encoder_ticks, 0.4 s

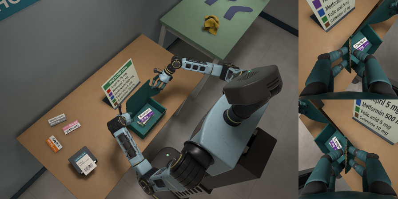R joints 16 47 -32 98 75 -64 69, 463 -181 1005, 16 56 -81, 69 -65 -31, 0, tips 19 -6 131, 19 7 130, -19 8 131, -19 -6 132. L joints 8 14 -15 100 45 -83 67, 463 88 1004, 17 -56 -81, -69 -65 31, 0, tips 19 6 132, 19 -7 130, -19 -8 130, -19 6 130. Torso joints 912. Base. Camera 164 454 2105, 22 -43 -88, -78 -62 11
2226,2578,1690,3168,2903,1315,2831,0,19,-6,131,19,7,130,-19,8,131,-19,-6,132,2139,2204,1877,3182,2558,1105,2814,0,19,6,132,19,-7,130,-19,-8,130,-19,6,130,912,0,0,2048

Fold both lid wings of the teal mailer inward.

2121,2590,1729,3243,2857,1446,3046,0,19,7,124,19,-8,122,-19,-12,121,-19,15,120,2037,2145,1918,3253,2493,1190,2971,0,19,-8,125,19,9,122,-19,10,121,-19,-9,122,912,0,0,2048
